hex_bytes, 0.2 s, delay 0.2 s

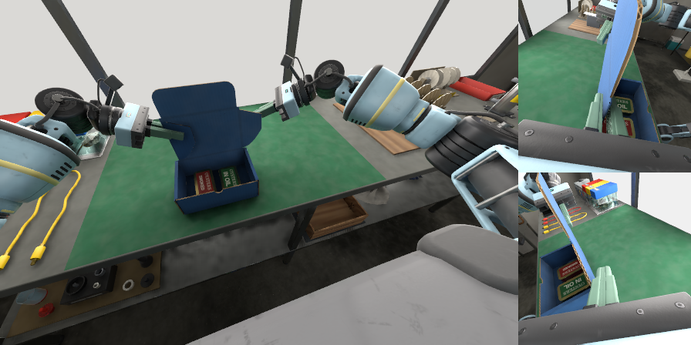R -10 271 462, -88 47 3, 4 0 100, 0. L -211 274 377, 87 43 23, 25 1 -97, 8. Base. Camera 1221, 0 75 66, 100 0 0

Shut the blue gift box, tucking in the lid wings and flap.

7CC6D2824800800800FFF800800800800800800FFC800800800
